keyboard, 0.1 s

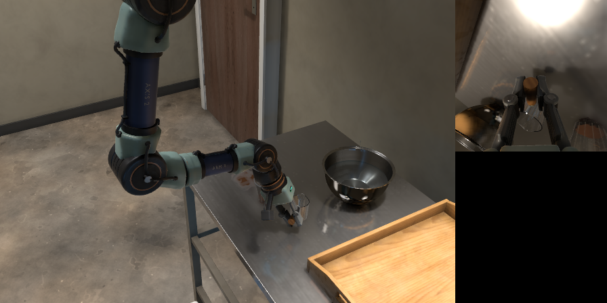R 152 855 901, 42 91 -1, -87 40 30, 15. Base. Camera 896, -2 57 82, 100 3 0

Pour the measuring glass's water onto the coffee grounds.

> x15
